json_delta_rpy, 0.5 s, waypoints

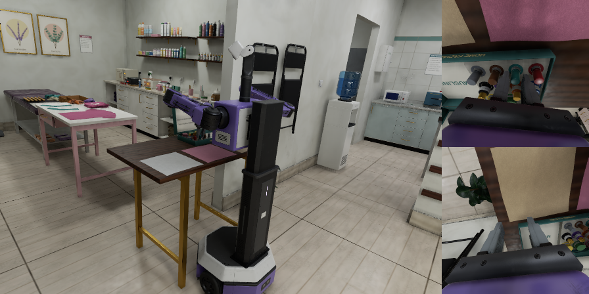R 330 -359 182, 0 0 -100, 0 100 0, 50. L 460 -58 59, 25 -6 -97, 26 97 1, 27. Base. Camera -880 1212 579, 63 -71 -31, -73 -68 7

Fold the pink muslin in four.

{"right": {"position": {"x": -0.2, "y": 0.2, "z": 0.1}}, "left": {"position": {"x": -4.8, "y": 21.8, "z": 67.6}, "rotation": {"roll": -0.1, "pitch": 1.6, "yaw": 1.5}, "grip": 0.34}, "base": {"forward": 0.1, "left": 0.0, "turn_left": 0.0}}
